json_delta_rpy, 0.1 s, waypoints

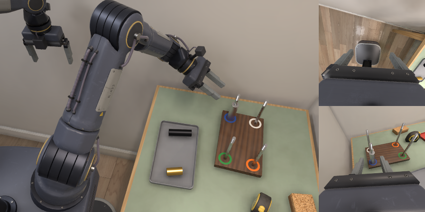R 391 -606 143, -29 -82 -50, -94 34 0, 48. L 444 -39 193, 0 0 -100, 0 -100 0, 110. Camera -229 -437 827, 62 3 -79, 7 -100 2

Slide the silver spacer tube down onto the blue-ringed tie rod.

{"right": {"position": {"x": 3.1, "y": 8.3, "z": 21.4}, "rotation": {"roll": 0.5, "pitch": 0.1, "yaw": -0.1}}, "left": {"position": {"x": 0.1, "y": 0.1, "z": -0.4}, "rotation": {"roll": -0.1, "pitch": -0.1, "yaw": 0.0}}}
